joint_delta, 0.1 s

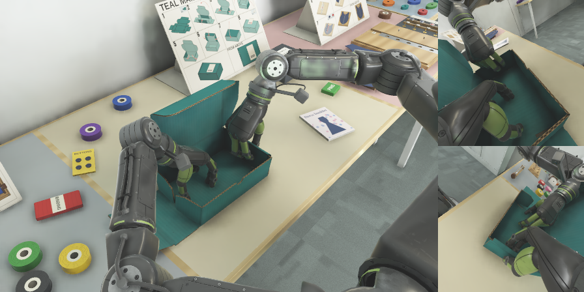R joints 94 30 -89 83 111 -72 -41, 496 -67 43, 0 -16 -99, -4 99 -16, 3, tips 18 38 123, 28 56 124, 6 56 123, -10 43 56, -22 42 51. L joints 73 31 -62 76 104 -84 -43, 503 95 17, -16 -2 -99, -4 100 -1, 57, tips 16 -10 124, 24 -81 125, 7 -83 123, -10 -41 61, -21 -40 55. Torso joints 236. Base. Camera 26 482 669, 56 -52 -65, -67 -74 2

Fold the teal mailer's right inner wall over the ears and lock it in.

R477522523503521517474497t503539476i493484492m500486493r500500499l500500499 L484502494495495507493497t499497501i500500500m499501502r500500501l500500501 B500500500
